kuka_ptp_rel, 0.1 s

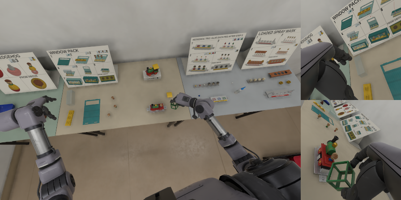R joints -18 27 110 61 -45 -53, 411 -285 103, 30 14 -94, 67 68 31, 20, tips 13 22 124, 22 69 125, 5 45 63, -12 43 55, -28 40 51. L joints 24 25 91 24 -77 1, 592 424 251, 0 0 -100, -100 0 0, 96, tips 15 12 123, 26 -106 124, 5 -106 125, -16 -106 122, -40 -102 103. Torso joints 595. Base. Camera 212 -20 882, 34 -13 -93, -36 -93 0

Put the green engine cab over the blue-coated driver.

R: PTP_REL {A1 0.36, A2 -0.93, A3 0.12, A4 -1.62, A5 -0.24, A6 6.68}
R: GRIP(4.8)
L: PTP_REL {A1 0.03, A2 -0.07, A3 -0.02, A4 -0.05, A5 0.00, A6 0.00}
